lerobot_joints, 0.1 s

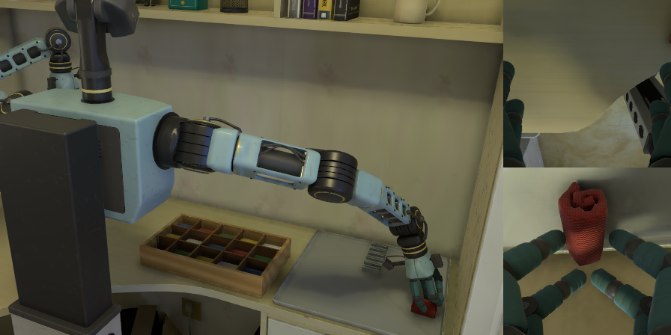R joints 64 74 -106 52 80 -48 -3, 367 -725 51, -3 -43 -90, 100 -8 0, 33, tips 19 -24 130, 19 25 130, -19 11 127, -19 -8 127. L joints 130 91 -99 130 -69 114 -46, 311 340 394, 0 0 -100, 0 -100 0, 112, tips 19 66 131, 19 -66 131, -19 -66 131, -19 66 131. Torso joints 763. Base. Camera -772 -703 808, 86 36 -37, 40 -92 3
{"right_j1.pos": 64.4, "right_j2.pos": 73.6, "right_j3.pos": -105.8, "right_j4.pos": 52.2, "right_j5.pos": 80.0, "right_j6.pos": -48.2, "right_j7.pos": -2.7, "right_grip.pos": 30, "right_thumb_x.pos": 18.5, "right_thumb_y.pos": -24.4, "right_thumb_z.pos": 130.3, "right_index_x.pos": 18.6, "right_index_y.pos": 25.1, "right_index_z.pos": 130.1, "right_middle_x.pos": -18.6, "right_middle_y.pos": 10.9, "right_middle_z.pos": 127.2, "right_ring_x.pos": -18.6, "right_ring_y.pos": -8.4, "right_ring_z.pos": 126.9, "left_j1.pos": 130.4, "left_j2.pos": 90.8, "left_j3.pos": -99.3, "left_j4.pos": 129.8, "left_j5.pos": -69.3, "left_j6.pos": 113.7, "left_j7.pos": -46.5, "left_grip.pos": 100, "left_thumb_x.pos": 18.6, "left_thumb_y.pos": 66.1, "left_thumb_z.pos": 131.0, "left_index_x.pos": 18.6, "left_index_y.pos": -66.1, "left_index_z.pos": 131.0, "left_middle_x.pos": -18.6, "left_middle_y.pos": -66.1, "left_middle_z.pos": 131.0, "left_ring_x.pos": -18.6, "left_ring_y.pos": 66.1, "left_ring_z.pos": 131.0, "t1.pos": 763.2, "forward.pos": 0.0, "left.pos": 0.0, "turn_left.pos": 0.0}

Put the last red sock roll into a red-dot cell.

{"right_j1.pos": 67.3, "right_j2.pos": 76.9, "right_j3.pos": -105.1, "right_j4.pos": 56.5, "right_j5.pos": 77.5, "right_j6.pos": -51.1, "right_j7.pos": -2.2, "right_grip.pos": 16, "right_thumb_x.pos": 18.5, "right_thumb_y.pos": -15.4, "right_thumb_z.pos": 128.3, "right_index_x.pos": 18.6, "right_index_y.pos": 12.8, "right_index_z.pos": 127.0, "right_middle_x.pos": -18.6, "right_middle_y.pos": 8.9, "right_middle_z.pos": 127.2, "right_ring_x.pos": -18.6, "right_ring_y.pos": -6.4, "right_ring_z.pos": 126.9, "left_j1.pos": 130.4, "left_j2.pos": 90.8, "left_j3.pos": -99.3, "left_j4.pos": 129.9, "left_j5.pos": -69.3, "left_j6.pos": 113.7, "left_j7.pos": -46.5, "left_grip.pos": 100, "left_thumb_x.pos": 18.6, "left_thumb_y.pos": 66.1, "left_thumb_z.pos": 131.0, "left_index_x.pos": 18.6, "left_index_y.pos": -66.1, "left_index_z.pos": 131.0, "left_middle_x.pos": -18.6, "left_middle_y.pos": -66.1, "left_middle_z.pos": 131.0, "left_ring_x.pos": -18.6, "left_ring_y.pos": 66.1, "left_ring_z.pos": 131.0, "t1.pos": 763.2, "forward.pos": 0.0, "left.pos": -0.1, "turn_left.pos": 0.0}
